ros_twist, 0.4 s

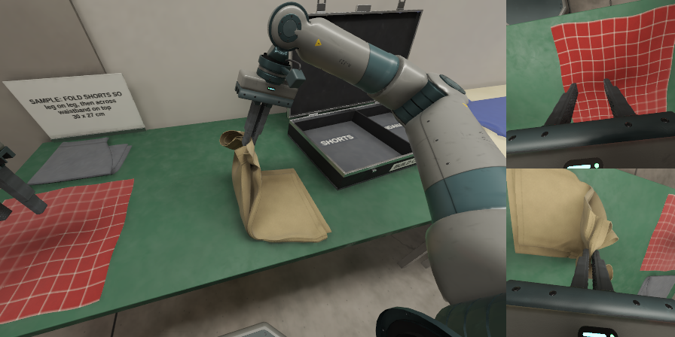R 549 -115 223, 0 30 -95, 0 95 30, 8. L 486 396 181, 0 0 -100, 1 100 0, 54. Base. Head -14 43. Camera 135 -19 523, 71 -18 -68, -25 -97 0

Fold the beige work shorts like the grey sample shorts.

right_twist: {linear: {x: 0.000, y: -0.129, z: -0.092}, angular: {x: 0.43, y: 0.01, z: -0.01}}
right_gripper: {position: 0.005}
left_twist: {linear: {x: 0.000, y: -0.001, z: 0.000}, angular: {x: 0.00, y: 0.00, z: 0.00}}
left_gripper: {position: 0.054}
cmd_vel: {linear: {x: 0.000, y: 0.000}, angular: {z: 0.000}}
head: {pan: 0.00, tilt: 0.00}
